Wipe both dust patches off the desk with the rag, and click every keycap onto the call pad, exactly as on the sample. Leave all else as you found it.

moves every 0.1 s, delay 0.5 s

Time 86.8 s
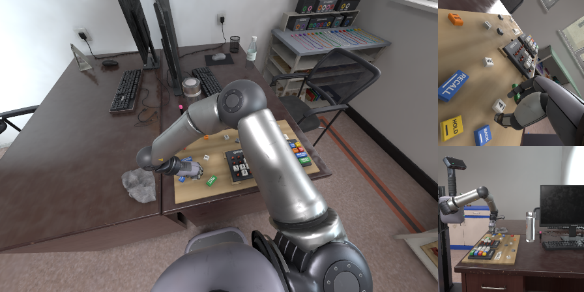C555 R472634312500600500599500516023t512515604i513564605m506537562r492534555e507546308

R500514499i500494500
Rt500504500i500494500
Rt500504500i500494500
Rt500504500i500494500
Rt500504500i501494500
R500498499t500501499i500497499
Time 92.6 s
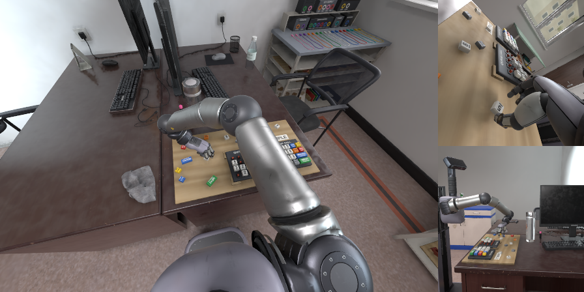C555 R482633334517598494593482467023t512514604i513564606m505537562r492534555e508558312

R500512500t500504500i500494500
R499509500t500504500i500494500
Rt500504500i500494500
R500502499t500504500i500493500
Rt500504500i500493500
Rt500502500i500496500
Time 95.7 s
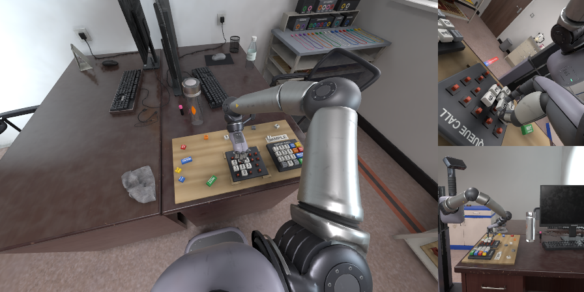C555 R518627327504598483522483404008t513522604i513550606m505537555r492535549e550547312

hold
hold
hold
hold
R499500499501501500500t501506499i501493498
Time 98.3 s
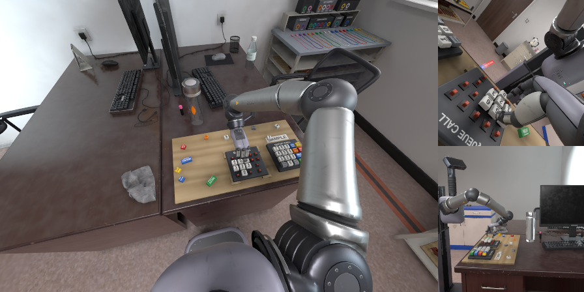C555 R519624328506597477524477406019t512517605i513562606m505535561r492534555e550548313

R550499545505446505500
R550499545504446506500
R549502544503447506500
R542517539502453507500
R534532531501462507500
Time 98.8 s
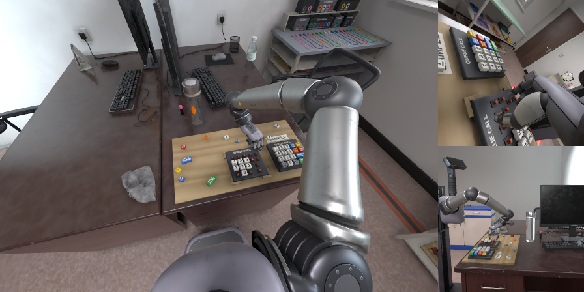C555 R536624343509599491576488436023t512514605i513564606m505537563r492534555e552546311

R522532520501475505500
hold
hold
hold
hold
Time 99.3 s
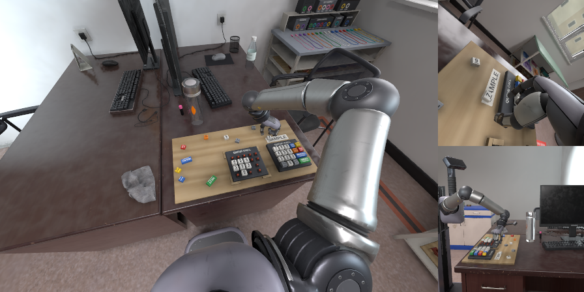C555 R553628360503600499600497495023t512514605i513564606m505537563r492534555e563546307

hold
R500507499t500506500i500492500
R500514498
R500514498t500506500i500491499
Rt500505499i500491499
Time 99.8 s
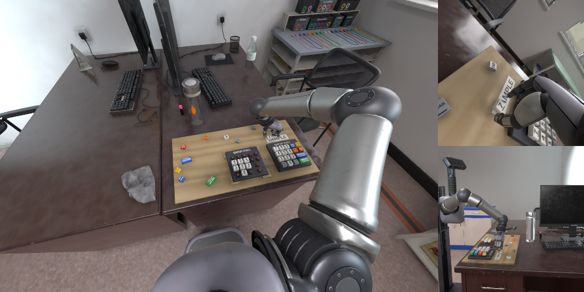C555 R556634363500600500600500507023t512514605i513564606m505537563r492534555e565548307

Rt500505500
Rt500504500i501495500
Rt500502499i500497499
R499498499t501506498i501493498m500500497r500500498
R499487499
R497474498t501508498i501493498r500500497
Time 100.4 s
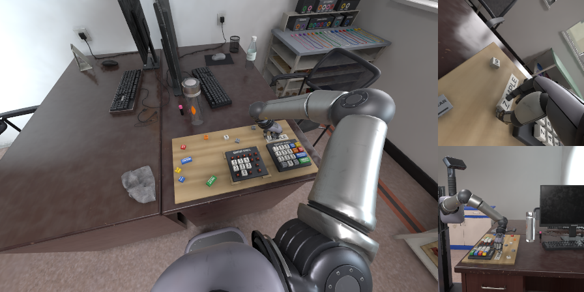C555 R556638362500600500600500507010t512522604i513553605m505537563r492534555e565550308

R488464492500499500500m500500497
R475461483500498500500r500500498
R457470471500496500500m500500497r500500498
R442482461500494500500
R431492454500493500500m500500497r500500498
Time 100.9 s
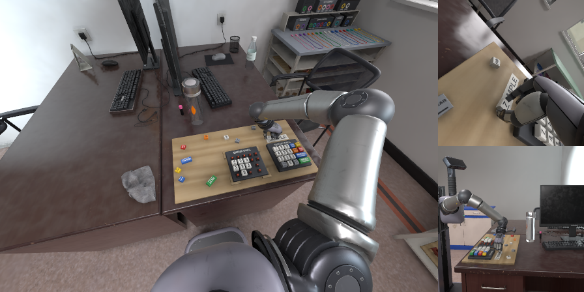C555 R556636362500600500600500507008t513523604i513551605m505537560r492534554e565549307

R427497450500493500500
R425499449499493500500
R427500450499493500500r500501499
R436504456499494500500
R449507464500495500500
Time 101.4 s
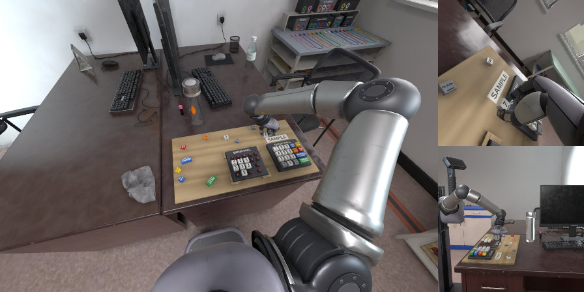C555 R543625354500600500599500511008t513523604i513551605m506537557r492534550e562541305

R467507476
hold
hold
hold
hold
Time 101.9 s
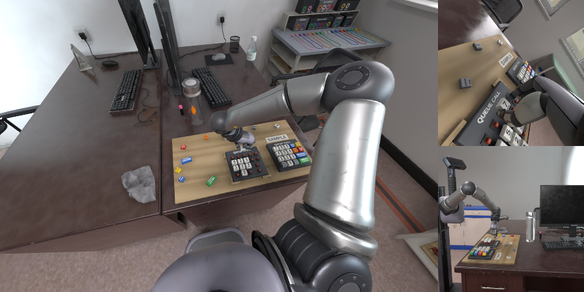C555 R517625336500600500598500520008t513523604i513551605m506537555r492535549e547537308

R499499500
R499500500
R500503500
R501508499500501500500
R501511499
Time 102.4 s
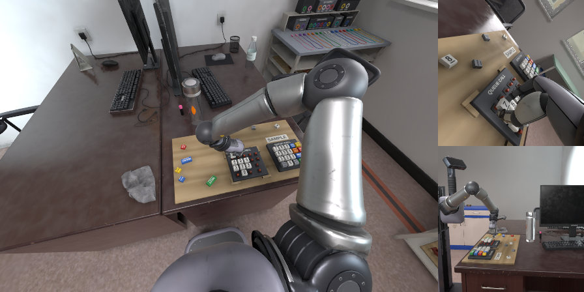C555 R510627331500600500597500522008t513523604i513551605m506537555r492535549e543537309

R500511499
hold
R499504500
hold
hold
hold
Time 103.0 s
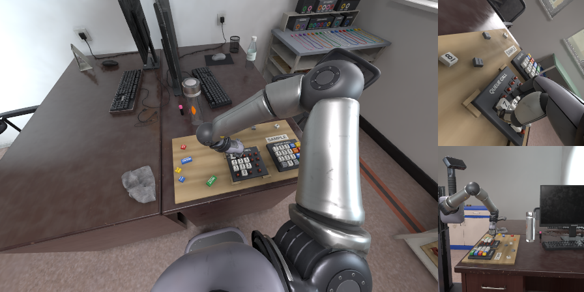C555 R511630331500600500598500521008t513523604i513551605m506537555r492535549e543539310

hold
Rt500505499i501494498
R499499499500501500500t500502500i500498500
Rt500499500i500501500
R499498499500500500500t500498500i500502500
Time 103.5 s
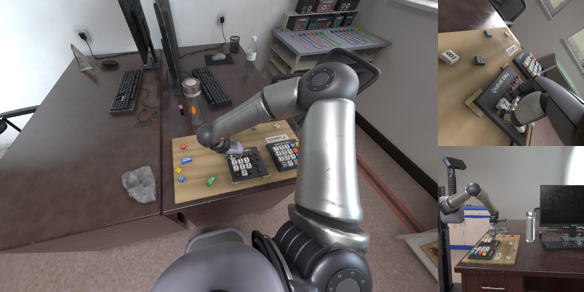C555 R511631331500600500598500521008t513523604i513551605m506537555r492535549e542540310

R500496499t500497500i500503500
R500492499t500496500i500504500
R500484499t500492500i500510500m500500502r500499503
R497479500500498500500t500495500r500499505
R486481504500492500500m500499506
R470488509500482500500m500500505r500500504
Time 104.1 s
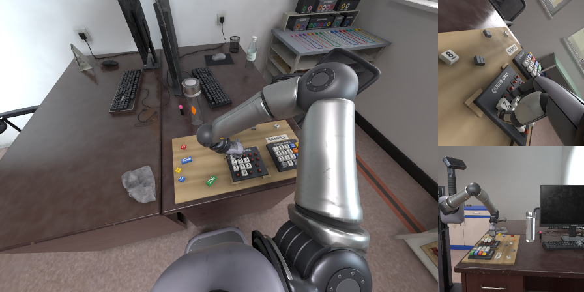C555 R511631331500600500598500521011t512521604i513553606m506537555r492535549e542539310

R448494516500469500500m500500504
R429498521500458500500m500500502
R416499525500451500500
R410501526500447500500
R408507527500445500500
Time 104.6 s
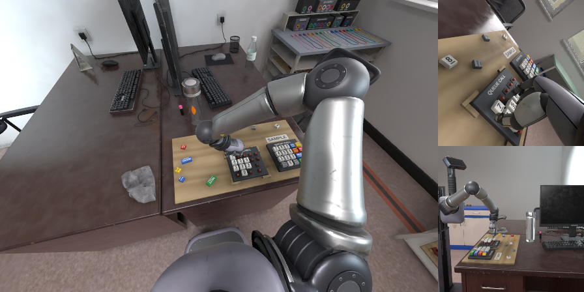C555 R509625332500600500597500525022t512515604i513563606m506536559r492534553e542537309

R410515526501446500500
R421524523501452500500
R437528518501461500500
R459523512501475501500
R479514506501486501500
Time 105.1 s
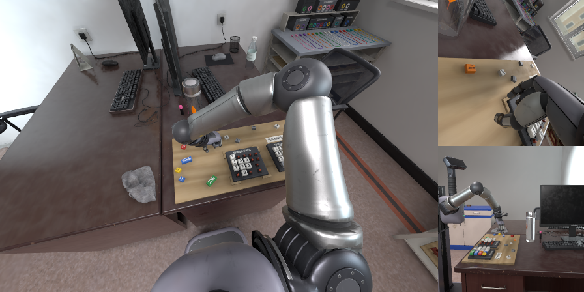C555 R482625340500600499568500573023t512514604i513564606m506536562r492534555e525540310

hold
hold
hold
hold
hold
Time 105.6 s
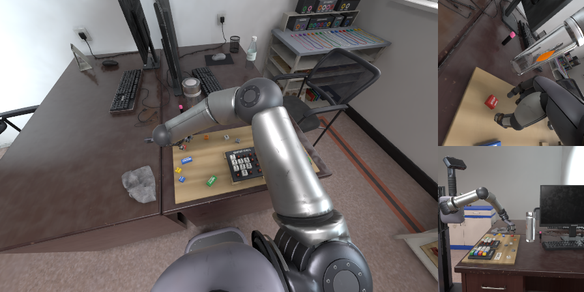C555 R456633348501600500521500598023t512514604i513564606m506536562r492534555e514549312

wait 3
R500506499t500505500i500494499
R501512499500501500500
R500512499i500495500
R500508500t500504500i500496500
Ri500496500
Rt500504500i500496500
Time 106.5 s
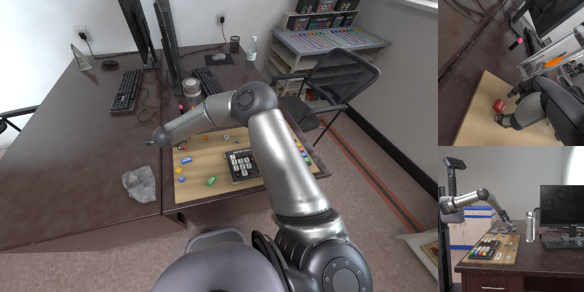C555 R455634348500600500518500598022t512515604i513563606m506536562r492534555e514549312

Rt500504500i500496500
R500497499t500504500i500496500
R500486499t500502500
R502474499500501500500t500503499i500496499
R513465496500505500500t501507498i501493498m500500498r500500497
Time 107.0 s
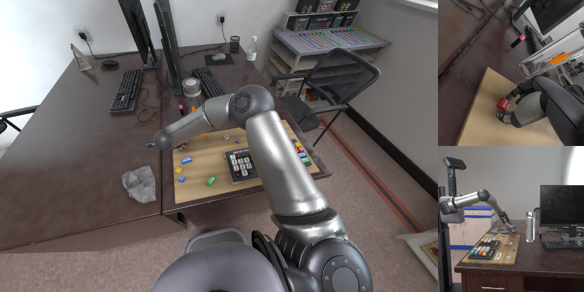C555 R455637348500600500519500598012t513521604i513555605m506536562r492534555e513551312

R528463493500511500500i501494498m500500497
R550472488500520500500t500508498i501493498
R569483484500528500500m500500497r500500498
R581492481500533500500r500500498
R587497480500535499500m500500497r500500498
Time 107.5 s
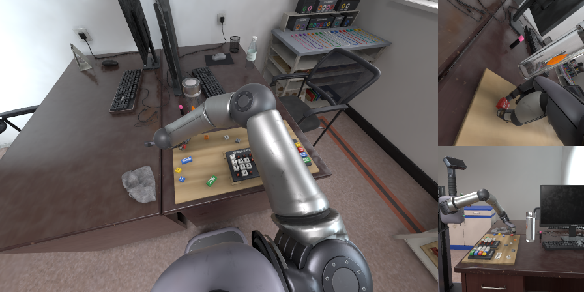C555 R455633348500600500519500598008t513523604i513553605m506536562r492534555e515548312

R589498479500536499500
R590499479499537499500m500500498r500501498
R590500479499537499500
R590500479499537499500
R590500478500537499500t501507499m500501499r500501499
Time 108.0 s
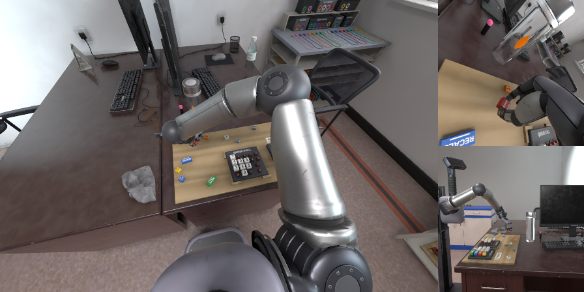C555 R477625344499600500547500588007t512524604i513552605m506536557r492534551e530538310

R587500479500536499500
R576504481500532500500
R561507484500525500500
R539507489500517499500
R520504494500509499500
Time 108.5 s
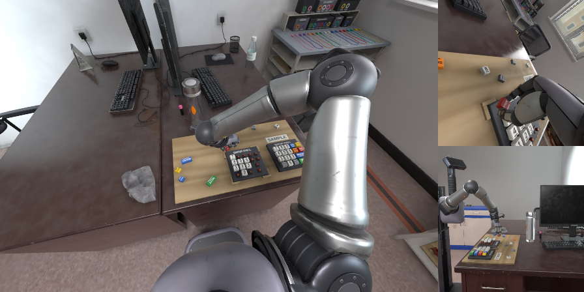C555 R507625338500600500580500561007t512524604i513552605m506536555r492535549e546535307

hold
hold
hold
hold
R499504499
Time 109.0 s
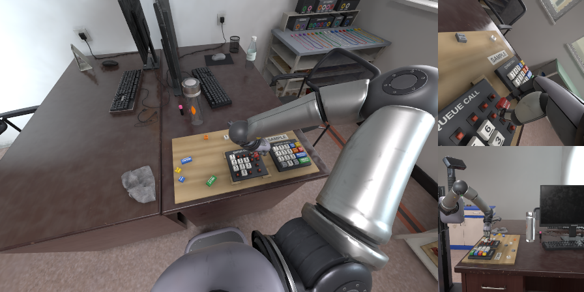C555 R535626331499600500597501526008t512524605i513552605m506537554r492536548e565536300

R499508499500501500500
R499512499
R500512500
hold
hold
R499501499
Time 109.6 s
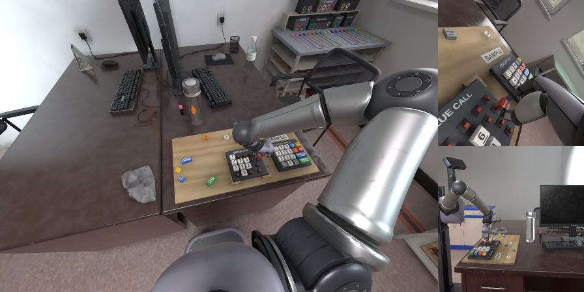C555 R537627331500600500598500522008t512524605i513552605m506537554r492536548e566537300

hold
hold
hold
hold
hold
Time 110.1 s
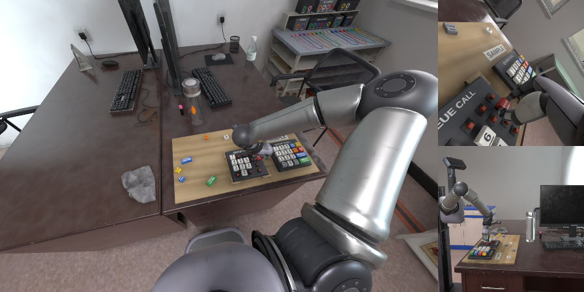C555 R537631331500600500598500521008t512524605i513552605m506537554r492536548e565538301

hold
R499500500
hold
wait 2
R499499499
hold
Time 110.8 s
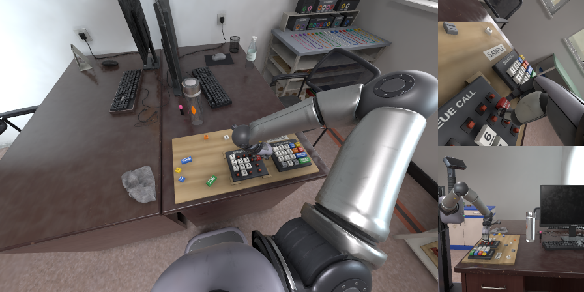C555 R537631331500600500598500521008t512524605i513552605m506537554r492536548e565538302

Rt501504499i501497499
R499499500500501500500t499500500i500499500
Rt500498500i500501500
R499499500t500497500i500503500
R499497499500499500500t500496500i500504500
